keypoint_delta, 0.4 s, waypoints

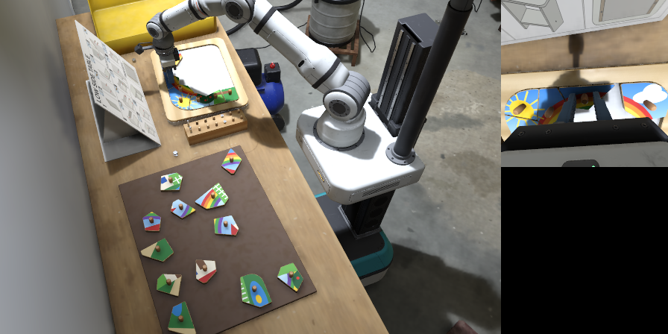R -310 1171 1293, 0 100 0, -31 0 95, 30. Base. Camera 2078, -1 80 60, 100 1 0

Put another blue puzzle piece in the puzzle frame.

R507455491500499498501500498 B500500500
